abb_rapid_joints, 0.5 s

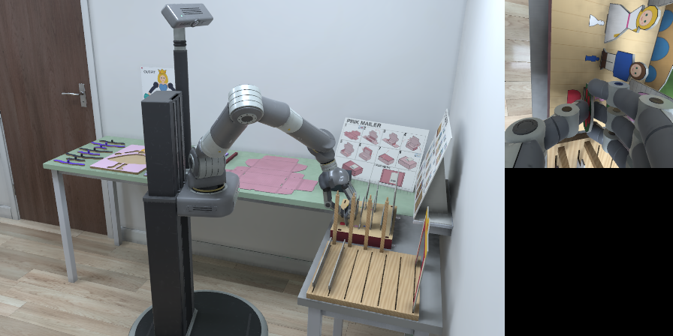R joints 61 45 78 126 -96 58 59, 579 -6 93, 37 -8 -93, 91 -16 38, 0, tips 0 -11 175, 30 7 176, 0 10 178, -30 8 177. Torso joints 645. Base. Camera 380 -1638 858, -9 93 -35, 100 9 0
MoveAbsJ [60.9,45.0,78.1,125.9,-96.0,58.5,59.4], vmax, fine, tool0;
g_MoveTo 0.0;
Set_thumb [0.0,-10.7,175.0];
Set_index [30.3,7.3,176.5];
Set_middle [0.0,9.8,177.5];
Set_ring [-30.3,8.2,177.3];
Set_torso [644.9];
Set_base [0.0,0.0,0.0];

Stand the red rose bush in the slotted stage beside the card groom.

MoveAbsJ [58.7,47.4,76.8,119.5,-88.7,63.0,48.6], vmax, fine, tool0;
g_MoveTo 0.4;
Set_thumb [0.0,6.0,167.2];
Set_index [30.3,-1.4,172.7];
Set_middle [0.0,-1.2,172.7];
Set_ring [-30.3,1.4,174.4];
